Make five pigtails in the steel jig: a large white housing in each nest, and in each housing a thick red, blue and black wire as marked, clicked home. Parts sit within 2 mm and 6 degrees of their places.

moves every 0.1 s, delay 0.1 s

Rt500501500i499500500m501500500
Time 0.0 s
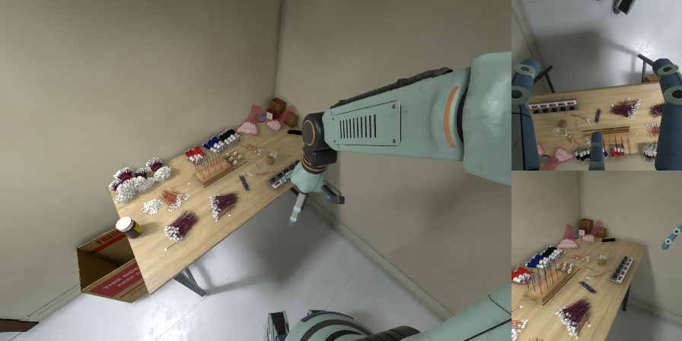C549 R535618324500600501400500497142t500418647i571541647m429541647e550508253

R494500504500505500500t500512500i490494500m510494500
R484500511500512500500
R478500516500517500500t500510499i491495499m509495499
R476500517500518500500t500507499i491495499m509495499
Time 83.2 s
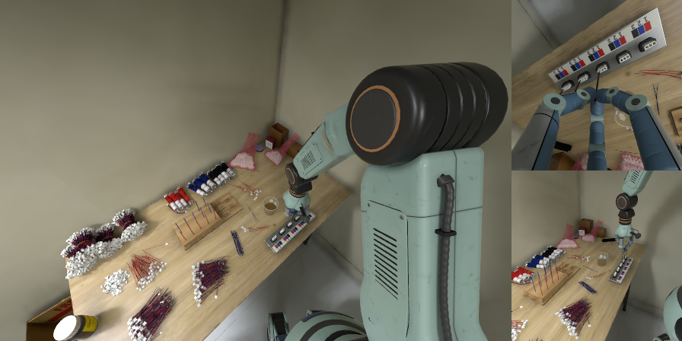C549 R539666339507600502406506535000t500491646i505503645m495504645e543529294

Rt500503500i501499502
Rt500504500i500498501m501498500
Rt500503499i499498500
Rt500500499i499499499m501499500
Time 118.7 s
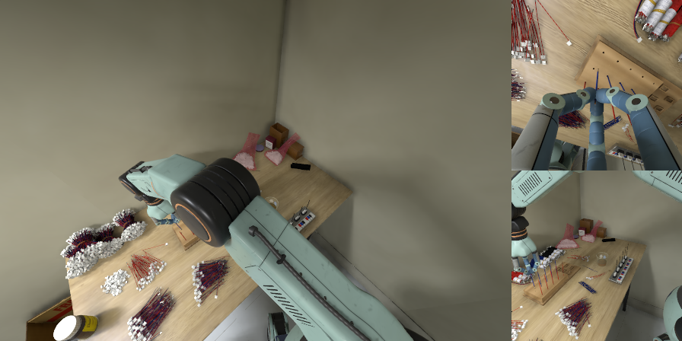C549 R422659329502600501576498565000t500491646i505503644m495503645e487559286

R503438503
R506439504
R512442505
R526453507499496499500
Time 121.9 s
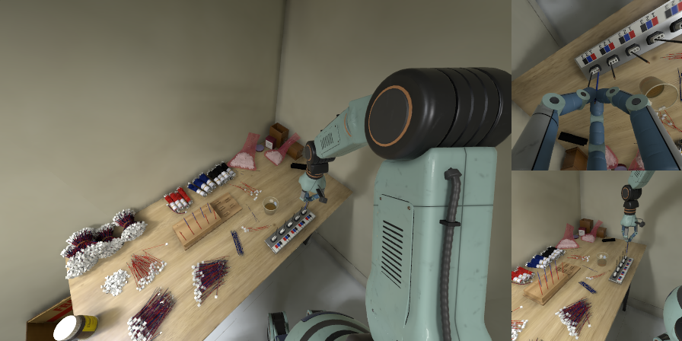C549 R554659351506600498406507535000t500491646i505503644m495503645e551531297

R500501500501500500500
R503502502504500499500
R505503503507500498500
R504505502505500499500
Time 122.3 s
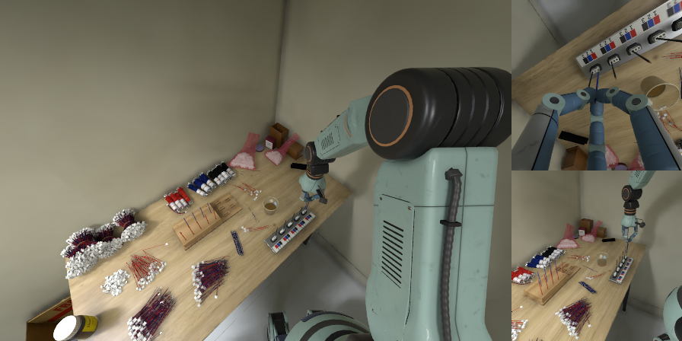C549 R554660352507600500406506535000t500491646i505503644m495503645e551531296

R502506501502500500500
R501507501
R500507500
R500505500
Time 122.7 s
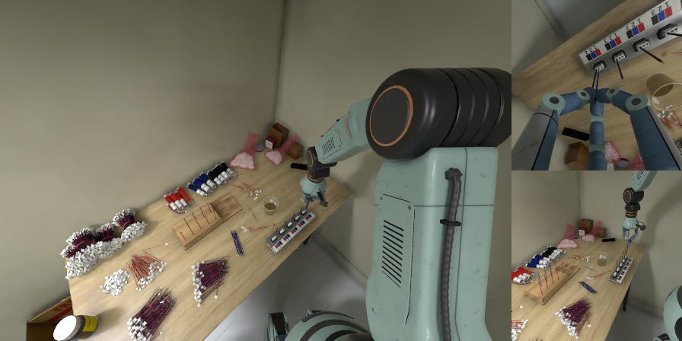C549 R556662352508600505407505535000t500491646i505503644m495503645e551531297

hold
hold
hold
R500502500
R500505500
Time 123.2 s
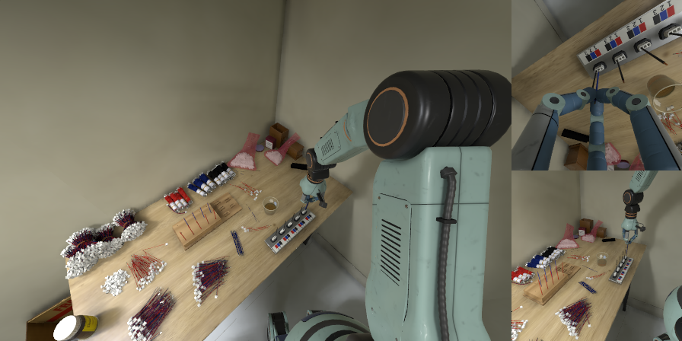C549 R556664352508600505407505535000t500491646i505503644m495503645e551532298

R500507500
R500507500
hold
R500503500
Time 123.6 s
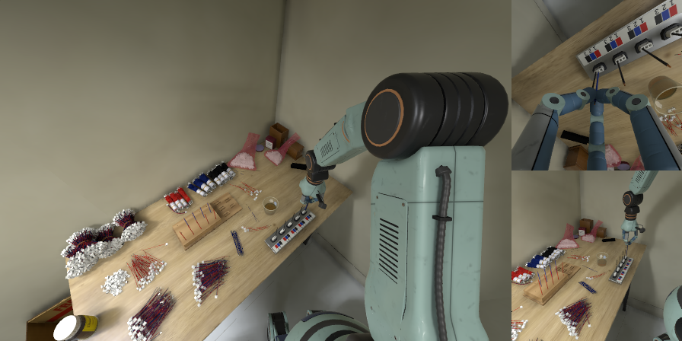C549 R556666352508600505407505535000t500491646i505503644m495503645e551533299

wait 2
Rt500501501i501500501m499500500
Rt500500501i501500500
Rt500499500i502500500m498500500
Rt500497499i503501500m497501500
R500499500t500497499i504502500m497502500
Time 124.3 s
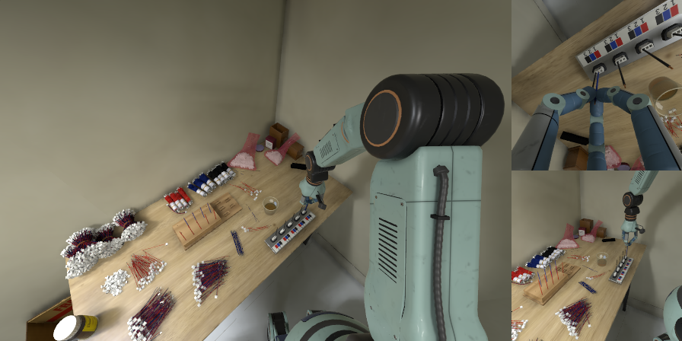C549 R556666352508600505407505535001t500490647i507504645m493504645e551533299

R499494500i502501500
R497481499500502500500t500498500i503502501m497502501
R490470498500506500500i503502501m497502501
R471472496501513501500
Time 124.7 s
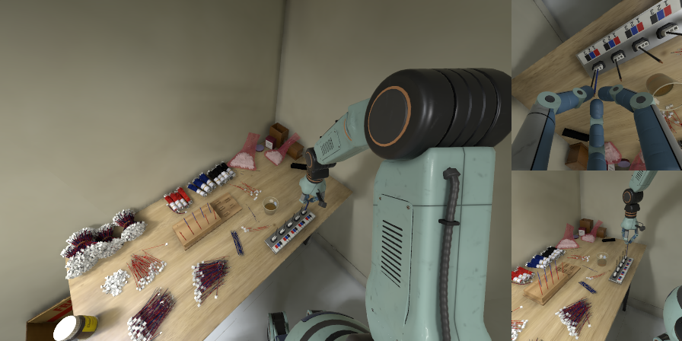C549 R555661352508600505407505537008t500487646i510506645m489506646e551531297

R452481493501520501500t500499500i502501501
R443490491501524502500
R440496491501527502500
R439499491501529503500
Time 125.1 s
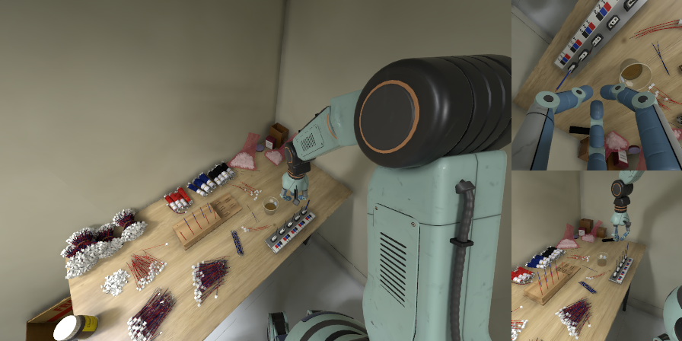C549 R534653349507600505423502564012t500486646i512507646m488507646e544526290

R438500491501530503500
R439500491501530503500
R439500491501532503500
R439500490500533503500
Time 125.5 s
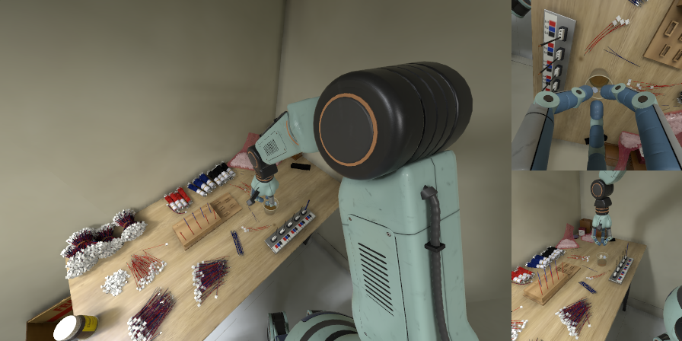C549 R507653345505600504460499592013t500486646i513507646m488507646e532528290

R439501490500532503500
R438501491500532503500
R438501491500532502500
R440501491500531502500
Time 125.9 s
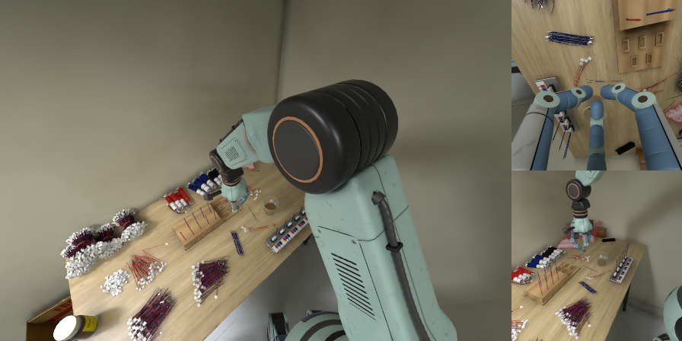C549 R480653341503600502508498600013t500486646i513507646m488507646e520532289

R439502491501531502500
R439502491501530502500
R440503491500528502500
R443504491500525502500
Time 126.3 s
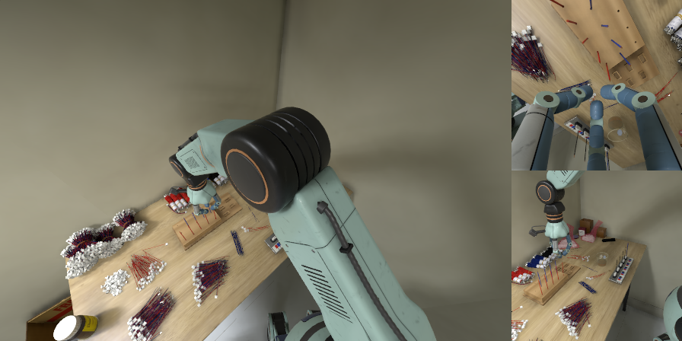C549 R452654337502600501552498585013t500486646i513507646m488507646e506540289

R448506492500521502500
R459509494500516502500
R471510496500511502500
R486507498500506501500
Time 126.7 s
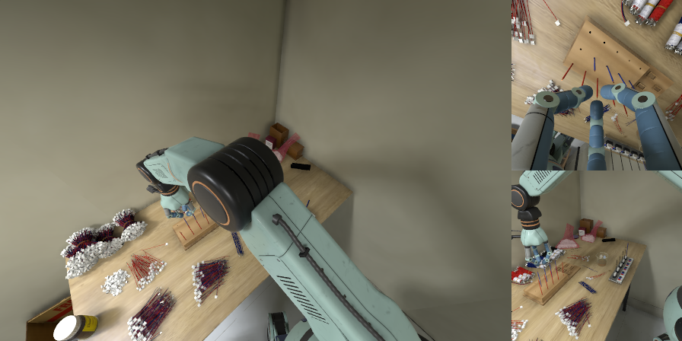C549 R432657334500600500574500567013t500486646i513507646m488507646e494552288

R496502499
hold
hold
R498506503501500498500
